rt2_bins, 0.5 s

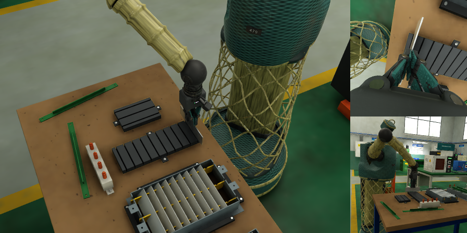R 552 -84 88, -1 0 -100, 81 -59 0, 2. Base. Camera 1397 291 1166, -58 -30 -76, -46 89 0

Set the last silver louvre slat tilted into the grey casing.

0 160 181 155 102 96 130 255 128 128 128
